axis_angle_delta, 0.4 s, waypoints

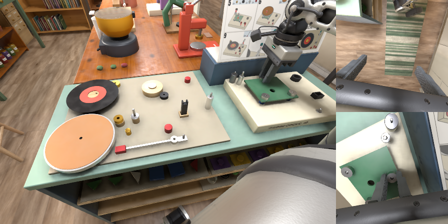R 309 -567 77, 0 0 -100, 85 -53 0, 21. L 290 350 210, 0 0 -100, -87 50 0, 110. Base. Head -32 48. Camera 107 -42 392, 57 -36 -74, -53 -85 0

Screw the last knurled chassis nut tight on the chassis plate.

right position: 0.0 0.0 0.1; rotation: 0.00 0.00 1.00 49.5; gripper: 3.6
left position: 0.0 -0.1 0.1
base: 0.0 0.0 0.0
head: 0.2 0.0
